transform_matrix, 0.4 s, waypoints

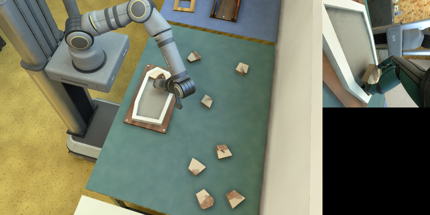R 392 6 58, 0 57 -82, -100 0 0, 33, tips 13 12 105, 13 77 106, 5 38 52. Base. Camera 561 -627 1025, -13 47 -87, 96 27 0
matrix: 0.005 -1.000 0.002 0.392 -0.824 -0.003 0.567 0.006 -0.567 -0.005 -0.824 0.058; gripper: 0.033; thumb: 0.013 0.012 0.105; index: 0.013 0.077 0.106; middle: 0.005 0.038 0.052
base: 0.000 0.000 0.000

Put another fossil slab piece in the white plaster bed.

matrix: 0.004 -1.000 0.003 0.393 -0.824 -0.001 0.567 0.006 -0.567 -0.005 -0.824 0.048; gripper: 0.018; thumb: 0.014 0.029 0.102; index: 0.014 0.060 0.107; middle: 0.005 0.037 0.053
